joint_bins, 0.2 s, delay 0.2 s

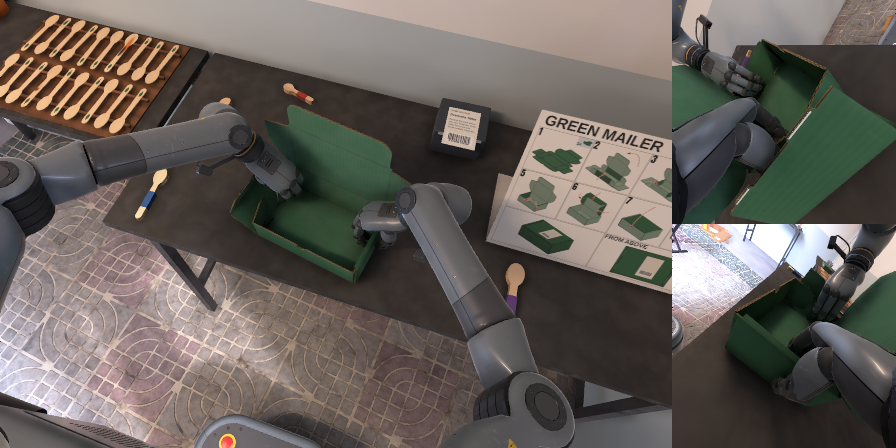R joints 53 48 -55 81 103 -62 -57, 622 -129 814, -3 3 -100, 7 100 3, 13, tips 16 31 123, 25 61 125, 6 61 125, -14 58 120. L joints 71 45 -76 73 114 -51 -83, 678 96 824, 29 -1 -96, 26 96 7, 0, tips 17 -39 123, 24 -54 124, 6 -53 124, -13 -51 121. Torso joints 628. Base. Camera 209 -184 1659, 45 15 -88, 32 -95 0

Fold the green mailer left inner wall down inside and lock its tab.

128 128 128 128 128 128 128 29 128 128 128 128 128 128 128 128 128 128 128 128 128 128 128 128 128 128 128 0 128 128 128 128 128 128 128 128 128 128 128 128 128 128 128 128
